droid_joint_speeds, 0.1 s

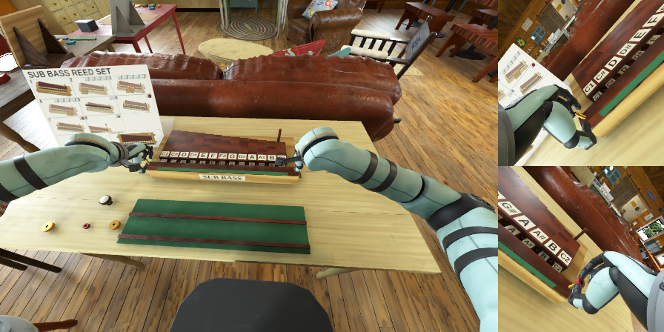R joints 58 44 -48 119 73 -120 114, 501 -121 896, 0 0 -100, 100 -10 0, 5, tips 15 26 90, 15 50 91, 5 37 54. L joints 33 86 -37 116 65 -58 69, 498 366 875, 5 0 -100, -100 -1 -5, 17, tips 14 -19 90, 15 -60 91, 5 -37 62. Torso joints 216. Base. Camera 156 6 1331, 61 4 -79, 6 -100 -1

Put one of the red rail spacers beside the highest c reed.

[-0.03, 0.01, 0.01, -0.04, -0.05, 0.07, -0.07, 1.00, 0.000, 0.000, 0.000, 0.000, 0.000, 0.000, 0.000, 0.000, 0.000, 0.00, 0.00, 0.00, 0.00, 0.00, 0.00, 0.00, 0.79, 0.000, 0.000, 0.000, 0.000, 0.000, 0.000, 0.000, 0.012, 0.002, 0.000, 0.000, 0.000, 0.00]
